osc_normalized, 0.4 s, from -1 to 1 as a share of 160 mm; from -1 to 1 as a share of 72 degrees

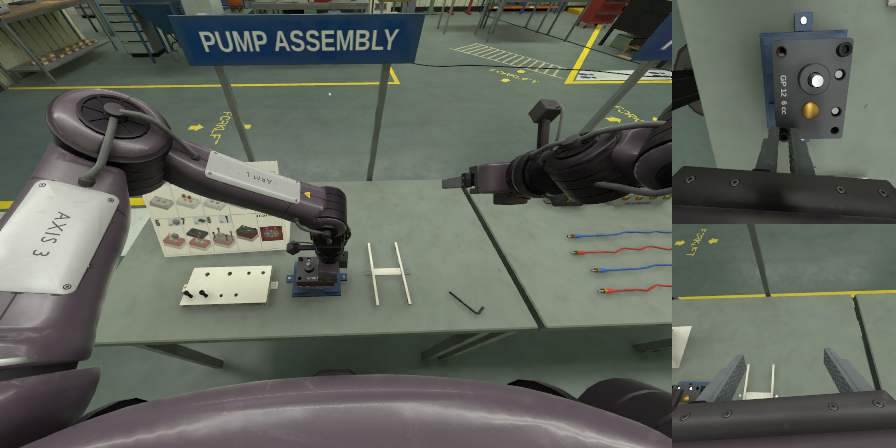R 477 -297 367, 70 6 -71, 8 -100 0, 92. L 413 0 86, 0 0 -100, 99 -13 0, 11. Base. Camera 130 -5 676, 62 -2 -78, -4 -100 0

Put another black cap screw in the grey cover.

[0.000, 0.000, 0.000, 0.000, 0.000, 0.000, -0.67, 0.000, -0.001, 0.003, 0.002, 0.000, -0.662, 1.00, 0.000, 0.000, 0.000]
